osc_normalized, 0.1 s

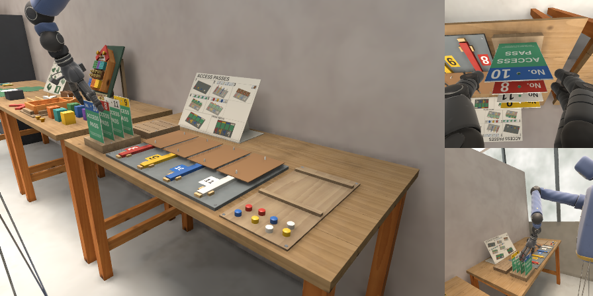R 550 189 186, 40 4 -91, 1 100 5, 141, tips 0 -83 177, 15 81 178, -15 81 178. Base. Camera 112 -1089 444, 63 70 -35, 74 -67 -1

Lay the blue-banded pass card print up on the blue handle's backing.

[0.000, 0.000, 0.000, 0.000, 0.000, 0.000, -0.61, 0.000, 0.044, 0.000, 0.000, -0.050, 0.000, 0.000, -0.050, 0.000, 0.000, 0.000, 0.000]
